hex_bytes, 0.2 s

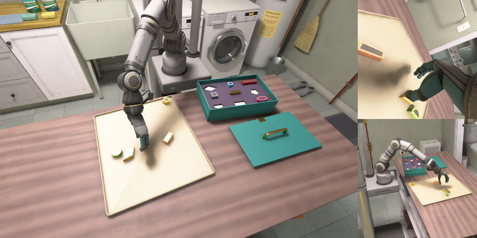R -131 548 355, -20 98 -9, 45 1 -89, 43, tips 13 12 104, 20 67 105, 6 67 105. Base. Camera 1478, 1 76 65, 100 -2 0

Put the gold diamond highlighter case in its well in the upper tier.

6D97F589A7FF7E77D3764800800800800800800800800800800800800
